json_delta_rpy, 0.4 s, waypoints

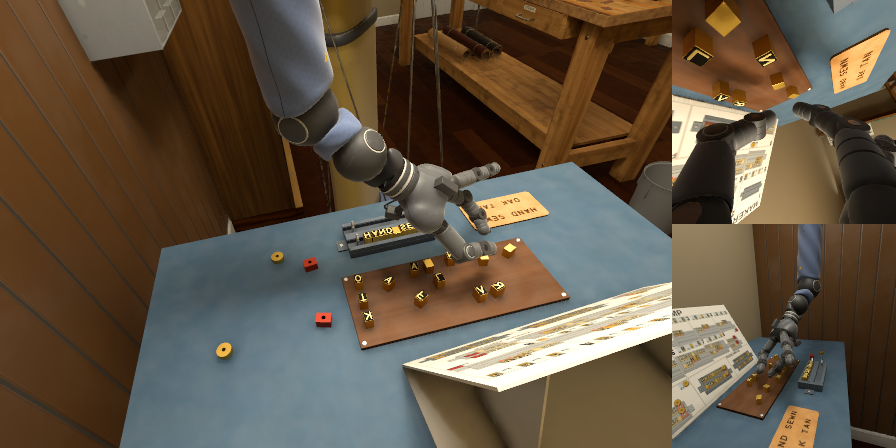R 379 -703 83, 72 26 -64, -9 95 29, 72, tips 0 -21 177, 15 20 178, -15 125 156. Base. Camera 353 -1179 528, -34 65 -68, 92 38 -10

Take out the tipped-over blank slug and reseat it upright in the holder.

{"arm": {"position": {"x": 7.7, "y": 4.0, "z": 2.7}, "rotation": {"roll": -8.9, "pitch": 24.2, "yaw": -1.3}, "thumb": {"thumb_x": 0.0, "thumb_y": -0.1, "thumb_z": 0.0}, "index": {"index_x": 0.0, "index_y": -0.2, "index_z": 0.0}, "middle": {"middle_x": 0.0, "middle_y": 1.3, "middle_z": -1.0}}}
